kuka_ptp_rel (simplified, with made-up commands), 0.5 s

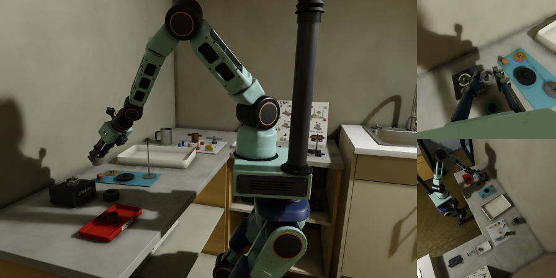R joints -37 39 -43 120 -11 -12 -136, 628 -72 159, 66 -28 -70, -39 -92 0, 37. Torso joints 377. Camera 81 944 494, 11 -96 -24, -99 -12 1

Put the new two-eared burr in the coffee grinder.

PTP_REL {A1 -7.92, A2 3.25, A3 -0.23, A4 -2.12, A5 1.91, A6 0.82, A7 1.90}
GRIP(22.4)
